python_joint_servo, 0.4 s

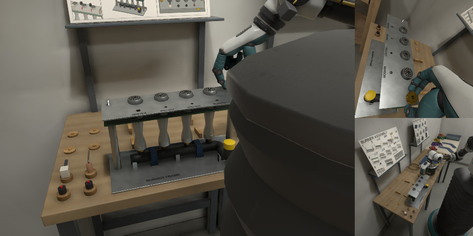R joints -14 41 131 43 -70 -2, 362 -282 193, 0 -1 -100, 88 48 -1, 27, tips 15 25 124, 24 67 125, 6 67 125, -10 40 61, -22 40 55. Torso joints 462. Base. Camera 52 248 393, 62 -65 -44, -73 -68 -2
arm.servo_j([-0.249, 0.717, 2.280, 0.746, -1.227, -0.042])
arm.gripper.move(0.027)
arm.move_thumb(0.015, 0.025, 0.124)
arm.move_index(0.024, 0.067, 0.125)
arm.move_middle(0.006, 0.067, 0.125)
arm.move_ring(-0.010, 0.040, 0.061)
arm.move_little(-0.022, 0.040, 0.055)
torso.move(0.462)
base.move(0.000, 0.000, 0.000)

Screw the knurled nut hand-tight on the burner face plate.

arm.servo_j([0.024, 0.761, 2.030, 1.360, -1.551, -0.933])
arm.gripper.move(0.028)
arm.move_index(0.024, 0.068, 0.125)
arm.move_middle(0.006, 0.068, 0.125)
arm.move_ring(-0.010, 0.040, 0.063)
arm.move_little(-0.022, 0.040, 0.057)
